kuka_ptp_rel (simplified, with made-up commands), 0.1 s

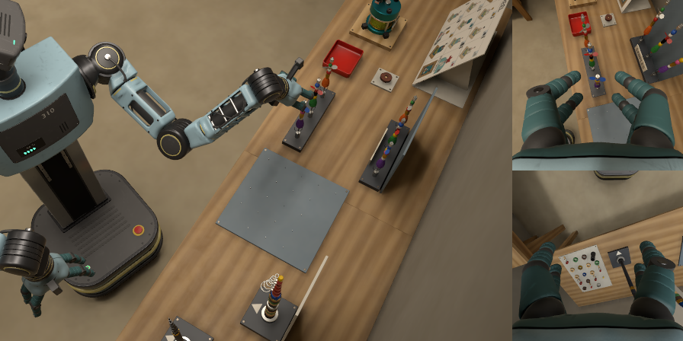R joints 129 33 -111 82 -59 97 134, 500 -173 1132, 0 0 -100, 0 100 0, 112, tips 19 -66 131, 19 66 131, -19 66 131, -19 -66 131. L joints 63 4 37 90 -70 -99 113, 438 604 1092, -6 67 -74, 100 9 0, 45, tips 19 31 131, 19 -31 131, -19 -31 131, -19 30 131. Torso joints 665. Base. Camera 966 -86 2239, -32 34 -88, 66 75 5

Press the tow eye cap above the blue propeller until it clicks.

END
